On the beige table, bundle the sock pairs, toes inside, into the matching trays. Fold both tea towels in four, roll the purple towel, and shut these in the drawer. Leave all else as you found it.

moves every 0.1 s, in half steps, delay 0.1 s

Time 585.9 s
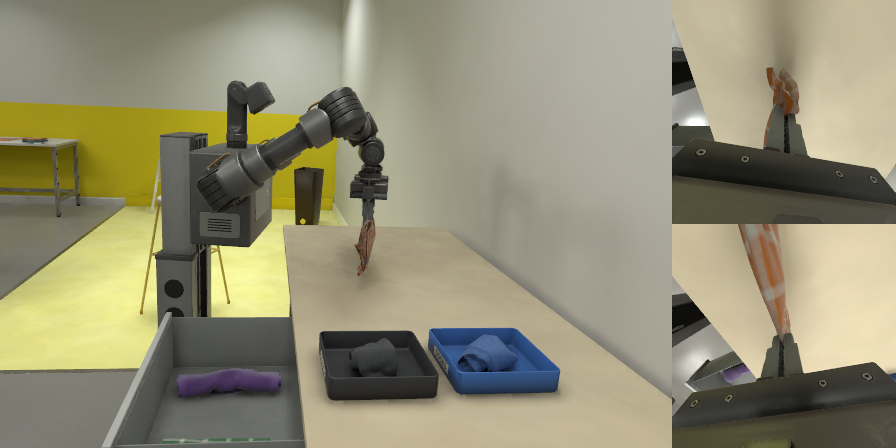C512 R526589651500600500599500487004e502505599 L531589690500600500599500487003e510504751

B500500416
L498500500500502500500 B500500413
B500500413
B500500411
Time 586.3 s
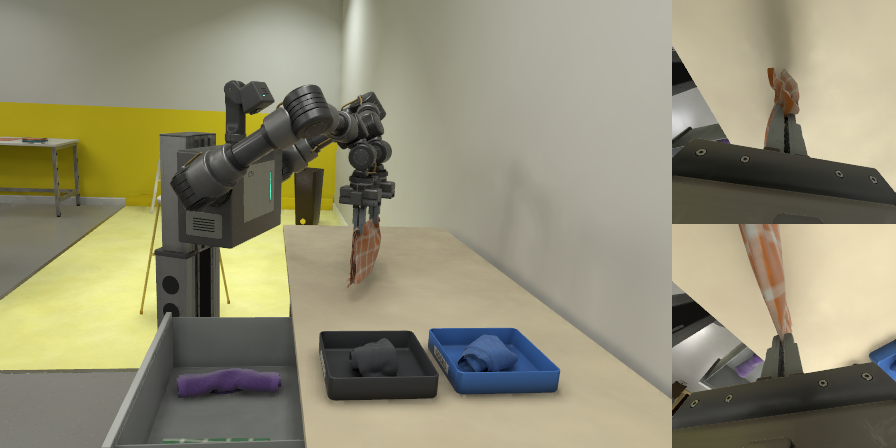C512 R517589624500600500593500463004e482505579 L532589660500600500593500463003e526504725

B500500410
B500500409
L499498498 B500500410
B500500411
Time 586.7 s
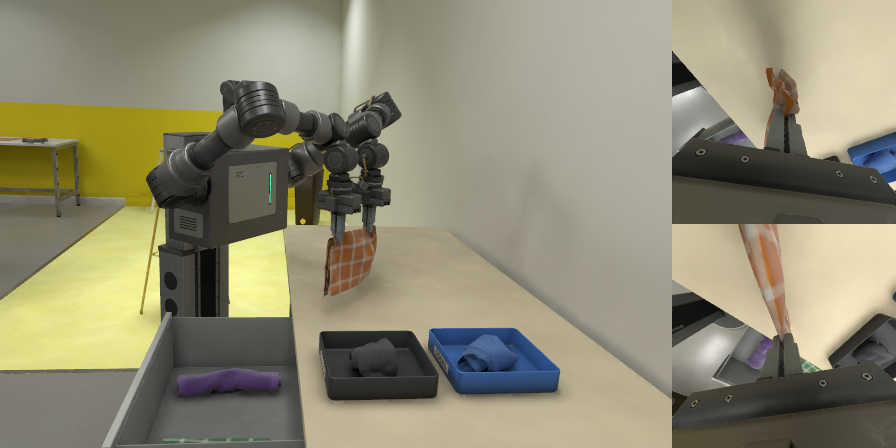C512 R501589598500600500580500440004e455505564 L524589630500600500580500440003e535504694

B500500412
B500500413
B500500415
B500500418
